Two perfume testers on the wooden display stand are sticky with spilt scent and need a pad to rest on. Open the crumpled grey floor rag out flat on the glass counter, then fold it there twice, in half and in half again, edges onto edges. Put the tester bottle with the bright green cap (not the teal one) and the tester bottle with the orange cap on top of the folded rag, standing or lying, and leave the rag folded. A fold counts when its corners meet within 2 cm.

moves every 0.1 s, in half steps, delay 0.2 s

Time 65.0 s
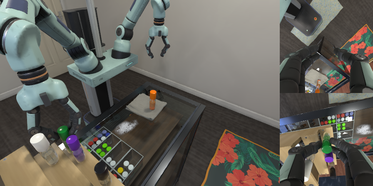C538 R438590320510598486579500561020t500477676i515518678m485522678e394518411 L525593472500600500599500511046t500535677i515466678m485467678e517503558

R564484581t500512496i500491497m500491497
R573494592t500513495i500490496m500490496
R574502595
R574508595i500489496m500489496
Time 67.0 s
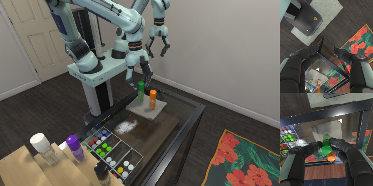C538 R498604396510599486579500561019t500477676i515517677m485521677e410505428 L525593472500600500599500511046t500535677i515466678m485467678e517503558

hold
hold
R500500500
R500504500
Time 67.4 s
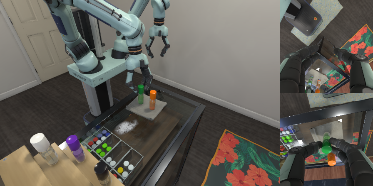C538 R498606396510599486579500561019t500477676i515517677m485521677e411505427 L525593472500600500599500511046t500535677i515466678m485467678e517503558

R500508500
R500510500
R500512500
R498512499
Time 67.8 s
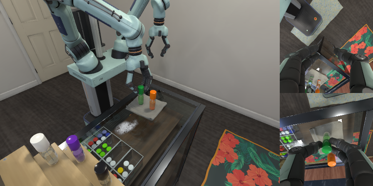C538 R498607396511599486579500561019t500477676i515517677m485521677e411505427 L525593472500600500599500511046t500535677i515466678m485467678e517503558

R500498500
hold
hold
hold
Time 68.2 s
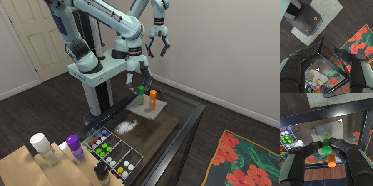C538 R498608396511599486579500561019t500477676i515517677m485520677e411505427 L525593472500600500599500511046t500535677i515466678m485467678e517503558

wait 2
R498500499t500509497i500493498m500492498
Rt500503499i500498499m500498499
Rt500499500i500501500m500501500
hold
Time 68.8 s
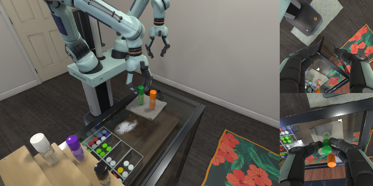C538 R498608396511599486579500561020t500477676i515517677m485521677e411505427 L525593472500600500599500511046t500535677i515466678m485467678e517503558

Rt500499500i500501500m500501500
hold
Rt500497500i500503500m500503500
Rt500492500i500511500m500508500
Rt500489500i500516500m500512500
Rt500493500i500512500m500508500
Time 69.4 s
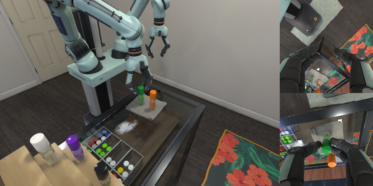C538 R498608396511599486579500561029t500472676i515522677m485525677e411505427 L525593472500600500599500511046t500535677i515466678m485467678e517503558

R500500500
hold
R500498500
R500486500
R498470499
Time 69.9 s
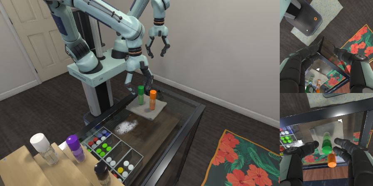C538 R498608396511599486579500561046t500465676i515534677m485533678e411505427 L525593472500600500599500511046t500535677i515466678m485467678e517503558

R492448499
R478432496
R450426490
R421428484
